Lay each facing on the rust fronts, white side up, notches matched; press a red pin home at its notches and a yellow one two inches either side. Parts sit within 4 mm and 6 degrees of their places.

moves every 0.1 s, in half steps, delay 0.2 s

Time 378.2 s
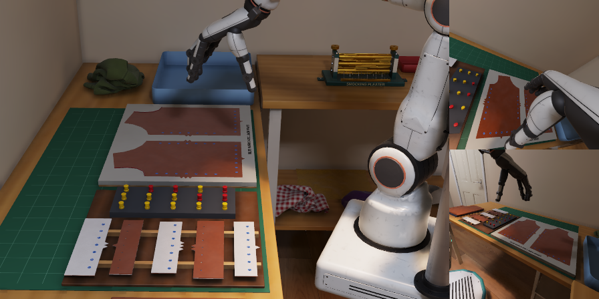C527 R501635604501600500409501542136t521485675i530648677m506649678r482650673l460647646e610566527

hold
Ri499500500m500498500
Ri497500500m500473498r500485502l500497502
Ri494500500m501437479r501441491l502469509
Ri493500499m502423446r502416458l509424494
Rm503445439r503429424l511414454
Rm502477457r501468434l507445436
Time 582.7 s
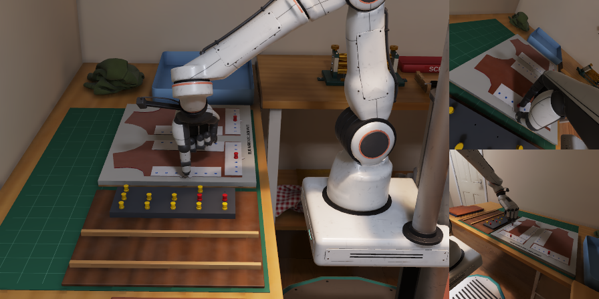C527 R480683585500600494500506600004t521547677i522583677m509562606r486557594l469555584e573566571

R502502500
R502490500i499508502
R500478500
R500472500i500500499
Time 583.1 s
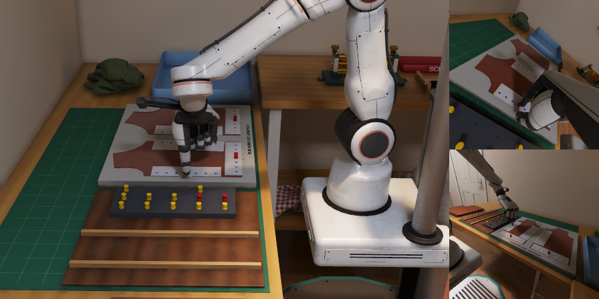C527 R480682585501600494500506600007t521547677i522588679m509562606r486557594l469555584e574566571

R502480502i500497499
Ri500497499
Ri500498500
R500500500
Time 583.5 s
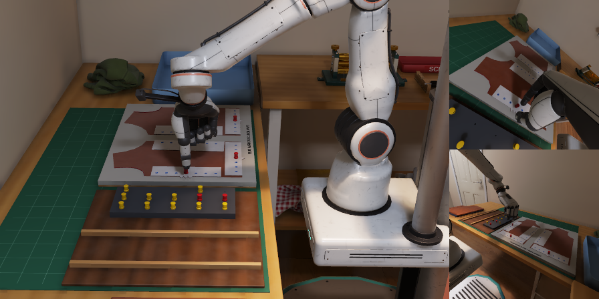C527 R480679585501600493500507600006t521547677i522587678m509562606r486557594l469555584e576566571

B499500500
B492500500
B478500500
B463500500
B451500500
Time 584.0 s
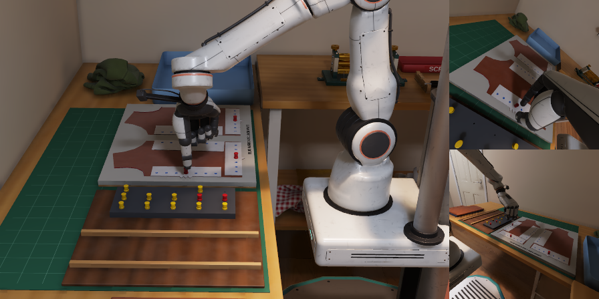C527 R483679585501600493500507600006t521547677i522586678m509562606r486557594l469555584e579566571

B445500500
B444500500
B447500500
B454500500
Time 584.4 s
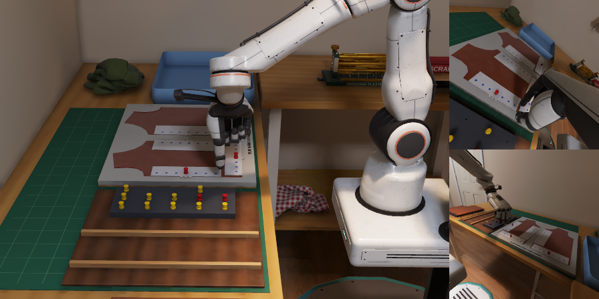C527 R507679585501600493500507600006t521547677i522586678m509562606r486557594l469555584e603566571

B467499500
B481499500
hold
hold
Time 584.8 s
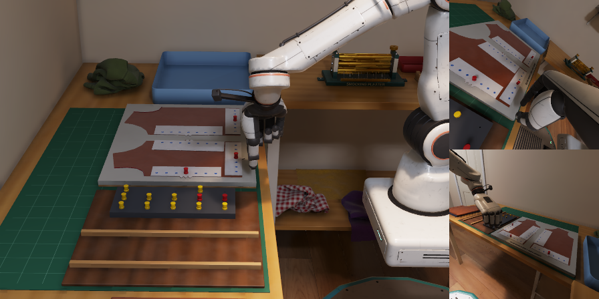C527 R523678585500600493500507600006t521547677i522586678m509562606r486557594l469555584e618566571

hold
hold
hold
R496496498500496500500
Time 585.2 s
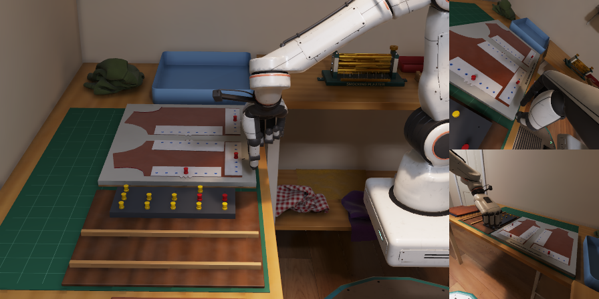C527 R522679585501600493500507600006t521547677i522586678m509562606r486557594l469555584e618566571

R489492493500492498500
R485492490500484496500
R483496492502476496500
R479496489502470496500
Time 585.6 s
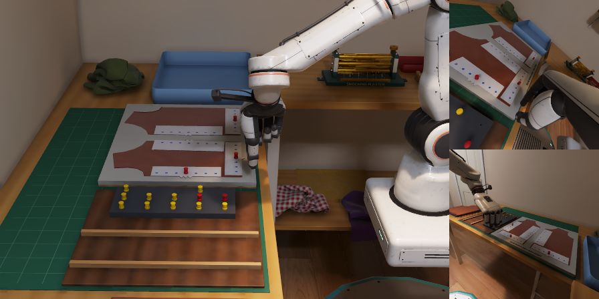C527 R520678584503600494493507600006t521547677i522586678m509562606r486557594l469555584e617566571

R478496485503468494500
R478496485505466495500
R478498485505464495500
R478498485504464497500
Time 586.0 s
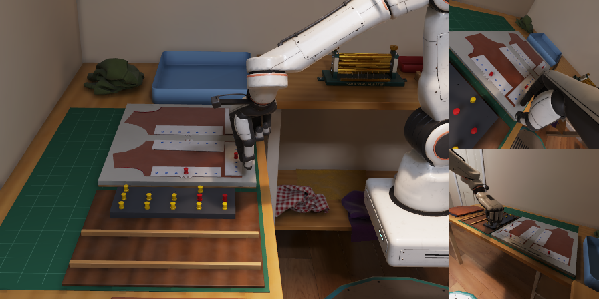C527 R515677581509600498470505595006t521547677i522586678m509562606r486557594l469555584e616566571

R478498485504466497500
R478498485504466497500
R478498485504464497500
R478498483504464498500
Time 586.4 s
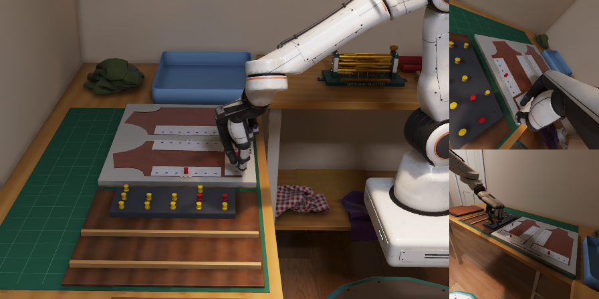C527 R510677578513599505445503584006t521547677i522586678m509562606r486557594l469555584e615566570

R480498483504466498500
R484494486506466499500
R485492488506466499500
R483494488506464499500
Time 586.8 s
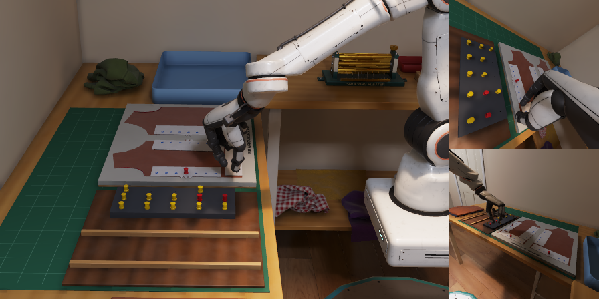C527 R505676575514598513425502566006t521547677i522586678m509562606r486557594l469555584e615566570

R482496486506464501500
R480498485506464501500
R480498485506466501500
R480500485506466501500
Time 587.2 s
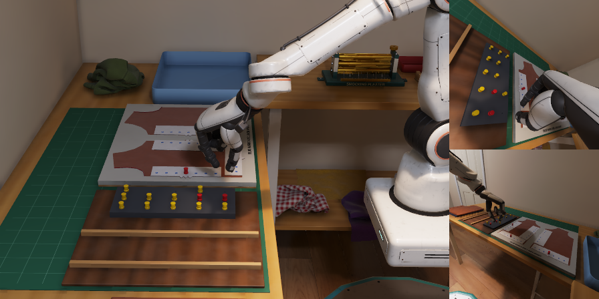C527 R501676572510597521410500543006t521547677i522586678m509562606r486557594l469555584e617566570

R482500486506466501500
R482500486506466503500
R482500486504466502500
R483500488504470502500
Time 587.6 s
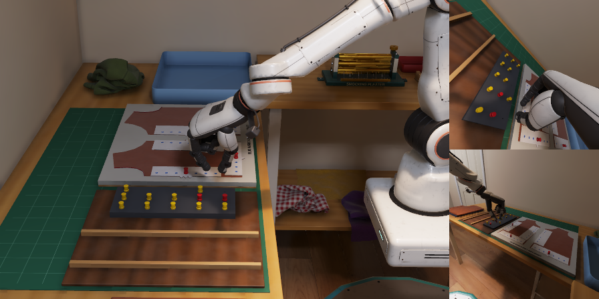C527 R496676569504596529402499518006t521547677i522586678m509562606r486557594l469555584e616566570

R485500490504474502500
R481502488
R477504487500496502500
R485502490
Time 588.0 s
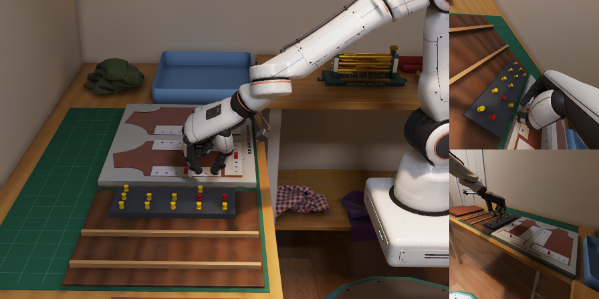C527 R491676566498595532400498499006t521547677i522586678m509562606r486557594l469555584e615566570

R494500497
hold
hold
hold
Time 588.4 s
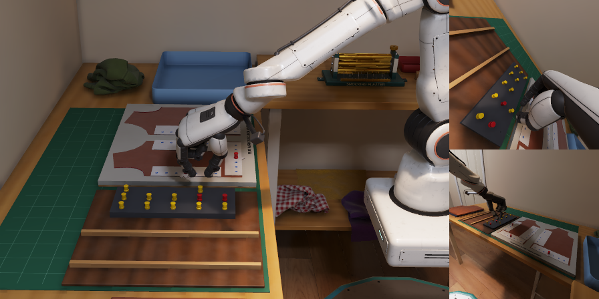C527 R489677565497595532400498499006t521547677i522586678m509562606r486557594l469555584e613567570

R502500502498500500500
R502512502
R502526502
R502528500
R502522500
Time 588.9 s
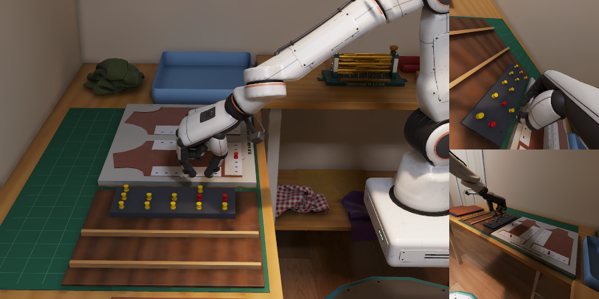C527 R489679565498595531400498499006t521547677i522586678m509562606r486557594l469555584e612567569

hold
R502502500
hold
hold
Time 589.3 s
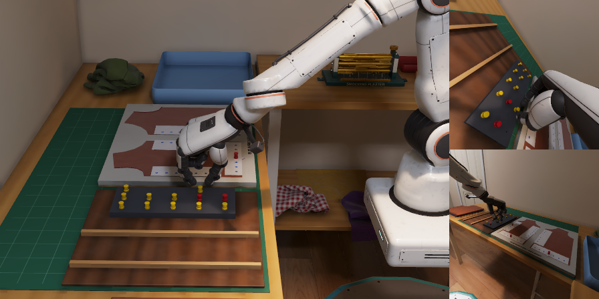C527 R489683565498595531400498499006t521547677i522586678m509562606r486557594l469555584e610567569

R500504502500500502500
R500512502
R502516500
R502514500
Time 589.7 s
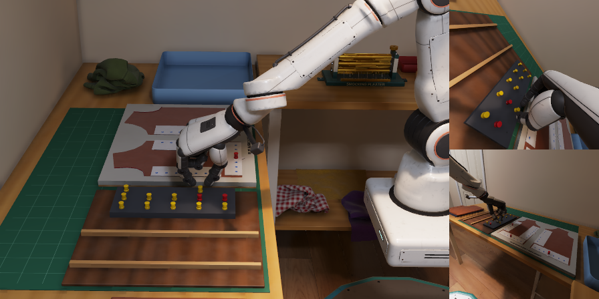C527 R489684565497595531400497499006t521547677i522586678m509562606r486557594l469555584e610567569

hold
hold
hold
hold
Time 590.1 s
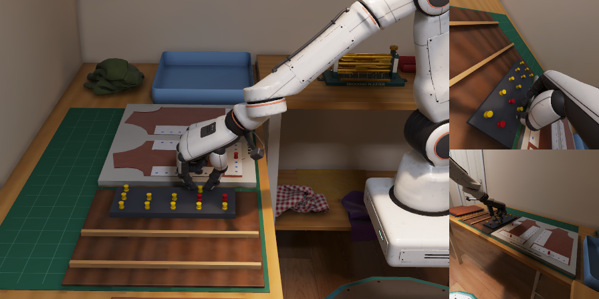C527 R489686565497595531400497499006t521547677i522586678m509562606r486557594l469555584e609567569

Rt500503500i500497500
Rt500505500i500494500
hold
Rt500505500i501494500
Rt501503499i501496499
Rt501510497i502489496m500500497r500500497l501501498
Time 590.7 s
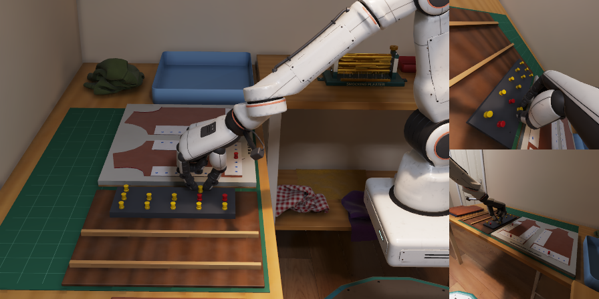C527 R489686565497595531400497499000t521551677i522582679m509562606r486557594l469555584e609567569

Rt502517494i503482493m500499495r500500496l501501496
Rt502520493i503481492r500500496
Rt502520493i503480493m500500495r500500496l501501496
R502486500m500500495r500500496l501501497
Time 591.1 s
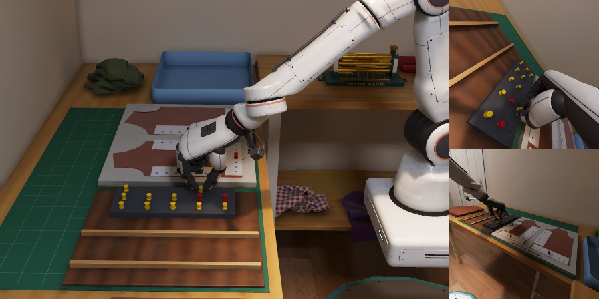C527 R489686565497595531400497499000t521552676i523580678m509562602r486557590l470556581e609567569

R502470502r500501496l501501497
R501454506m500500496r500501496l500501497
R504446517m500500496r500501496l500501497
R507450541
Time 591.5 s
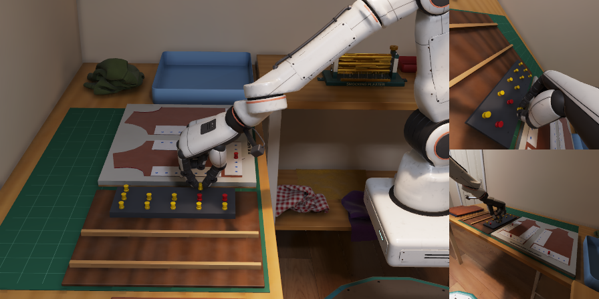C527 R489682565497595531400497499000t521552676i523579678m509562597r486558586l470558577e612567570

R508462567500500498500m500500496r499501496l500501497
R510484582
R510502582m500501497r499502498l500501498
R508522563
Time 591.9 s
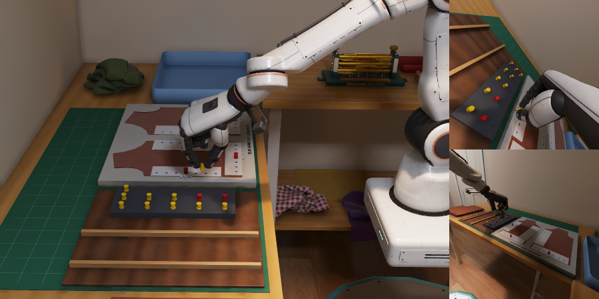C527 R490673576497595531400497499000t521552676i523579678m509562592r486559581l469559574e618566572

R507532543m500502498r500502499
R505536523
R501528506
R500514500
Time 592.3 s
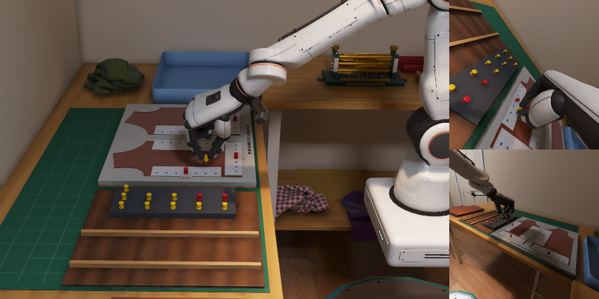C527 R492679588498595530400498499000t521552676i523579678m509564590r486560580l469560573e617566573

hold
R502498500
hold
hold
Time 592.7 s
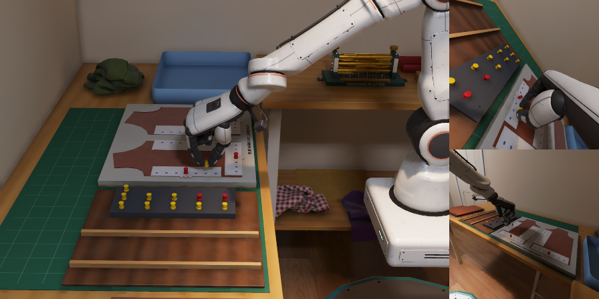C527 R492681588497595531400498499000t521552676i523579678m509565589r486561580l469560572e615566573

R498502500
R498506500502500500500
R498506500
R500506500
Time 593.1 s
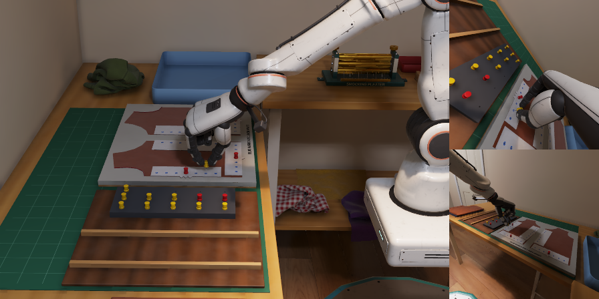C527 R492682588497595531400498499000t521552676i523579678m509565589r486561580l469560572e614566573

R502504500
R502502500
R502502500
hold
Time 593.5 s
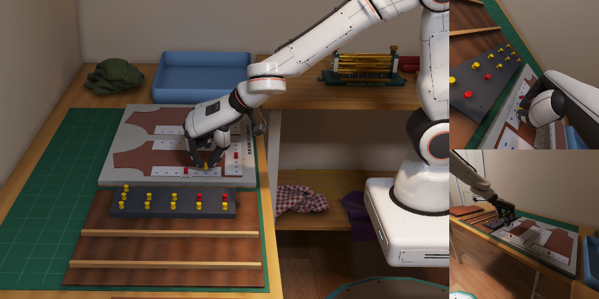C527 R492683588497595532400498499000t521552676i523579678m509565589r486561580l469560572e614566573

R502502500
R500502502
hold
R502500500
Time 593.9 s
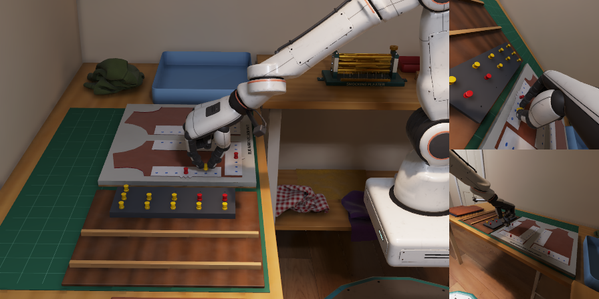C527 R492684588497595532400498499000t522558675i524573677m509565589r486561580l469560572e613566573

hold
Rt500499502i500500502m499497516r500496514l501496512
hold
Rt500501502
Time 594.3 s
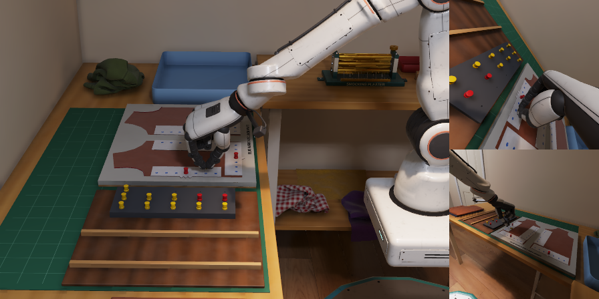C527 R492684588497595532400498499000t521557675i524574678m509563592r486559583l469558575e613566573

R502494500t500497500i498509501
R502482500t500491500i498514501
R500470500i498514500
R500468500t500494500i500505499
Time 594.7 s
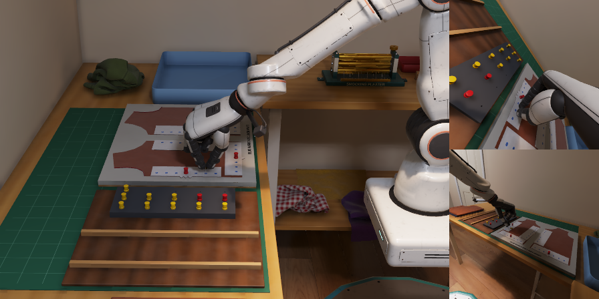C527 R492683588497595532400497499000t521553677i522581680m508562605r486557594l470556584e614566573

R502472500
R502484500
hold
R500500502
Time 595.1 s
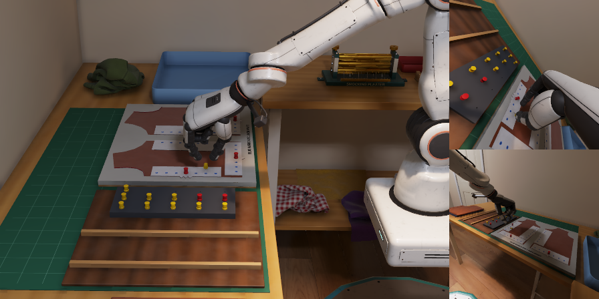C527 R492677588497595532400497499005t521547677i522586678m508562605r486557594l470556584e617566573

hold
R502498500t500499500i499502500
Rt499490502i498513502
Rt500470503i498534503
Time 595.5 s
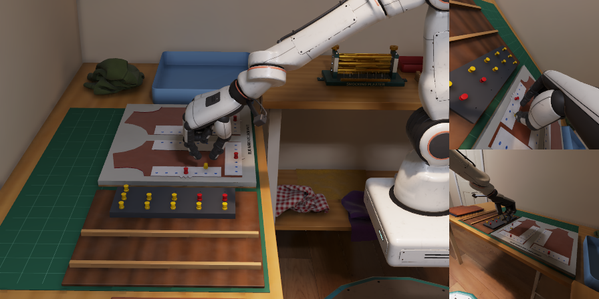C527 R492677588497595532400498499005t521547677i522586678m508562605r486557594l470556584e617566573

Rt501455502i498551500
Rt501454498i500543497
Rt500465495i501529494
hold
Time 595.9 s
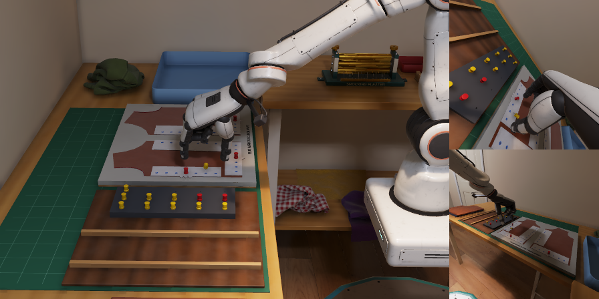C527 R492677588497595532400498499074t522503680i520636680m508562605r486557594l470556584e617566573

Ri501506498
hold
hold
hold
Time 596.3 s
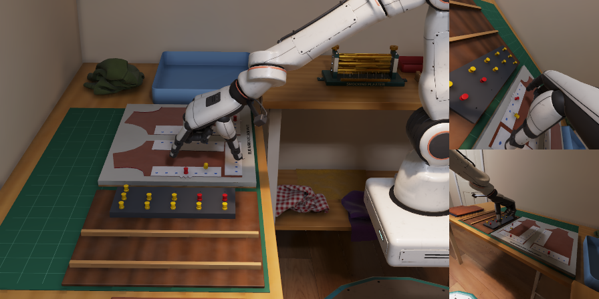C527 R492677588497595532400498499099t521485675i522649676m508562605r486557594l470556584e617566573

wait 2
R502498502t500505501i499487502
R502496502498500500500t500510501i499482502
R502496502t500513501i500483501
R500496504498500500500t500513500i500487500
R501496506t500512500i500488500
R501496506496500500500t500512500i500487500
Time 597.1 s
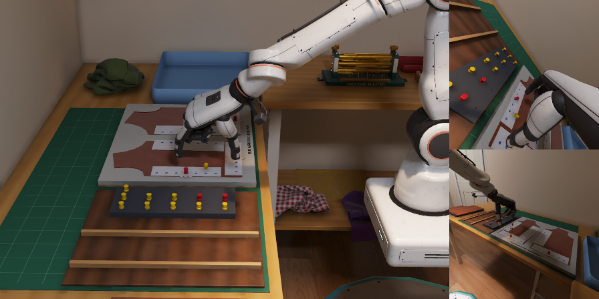C527 R492677588498595531400498499078t521497677i521629678m508562605r486557594l470556584e617566573

R501496506t500513500i500487496
R501496508496500502500t500512500i500488489
R503498506496500502500t500510499i501488481
R503498508496500500500t500509495i502489483
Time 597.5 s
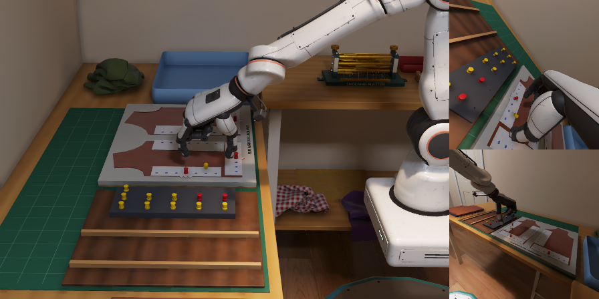C527 R492676590498596528400498499053t521512677i521612675m508562605r486557594l470556584e618566573

R501496510496500500500t500510487i502490490
R501496510494500499500t501509483i502490497
R503498508494500499500t500505488
R503498510494500499500t502507490i501495500
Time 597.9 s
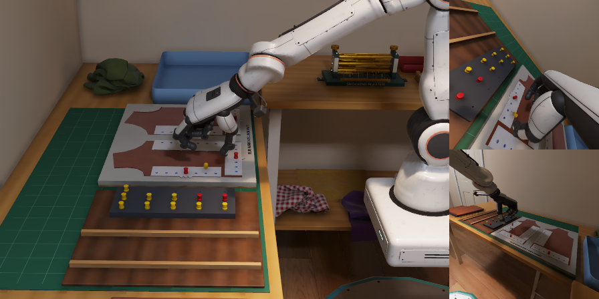C527 R492676591498597525400498499032t522526668i524597657m508562605r486557594l470556584e618566574

R503498512494502499500t502511495i500495500
R501498512494502499500t502511496
R503502512494500499500t501508499
R503504512492500499500t500503500
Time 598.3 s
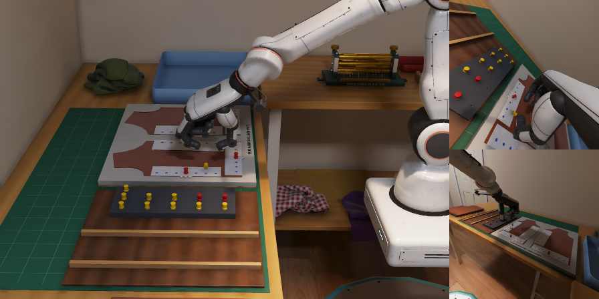C527 R492676593499598521400499500018t524537655i525590657m508561605r486557594l470556584e618566574

R503506510492500499500
R501506512492500499500t500502500
R503508510492500499500t500500499i500498499
R503508508492500501500t500505497i501493497m500501498r500501498l501500498
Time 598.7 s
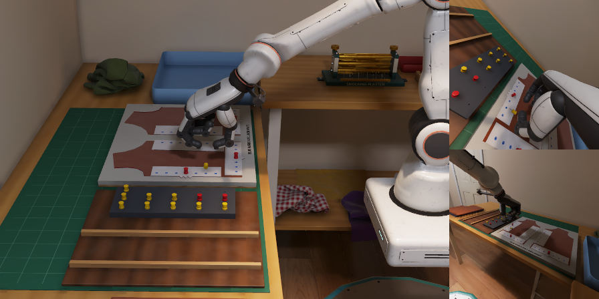C527 R492677595499599515400499500012t524542655i525589657m508561605r486557594l470556584e616566575

R501508506494500501500t500500499i500499500m500501501r500501500l501500500
R501508508494500499500t501505499i501496499m500500499r500500498l500500499
R501508506492500499500t500500501i499503501m500500502r500500501l500500501
R502508504494500499500t500500501l500500501
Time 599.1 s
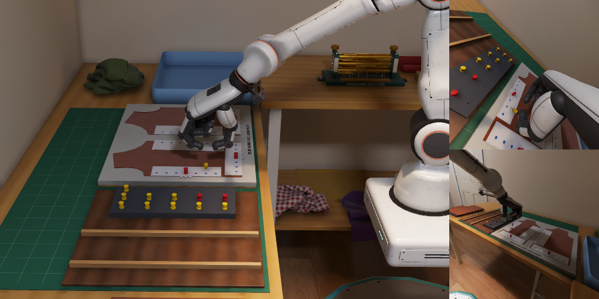C527 R492679596499600510400499500009t524544653i525587656m509562604r486557593l470556584e614566576

R502508504494500499500
R502506504494502499500
R502506504494502501500
R502506502494500501500
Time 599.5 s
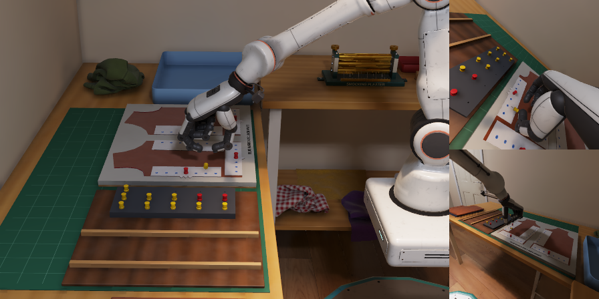C527 R493682597500600505400500500009t524545654i525589656m509562605r486557593l470556585e613567577

R502506502496500500500
R502506502496500500500
R502508500
R502508500
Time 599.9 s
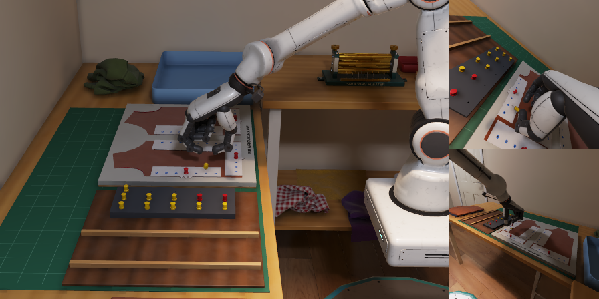C527 R493683597500600501400500500009t524545654i525589656m509562605r486557594l470556585e611567578

R502508500
R502506500
R502506500
R500506500
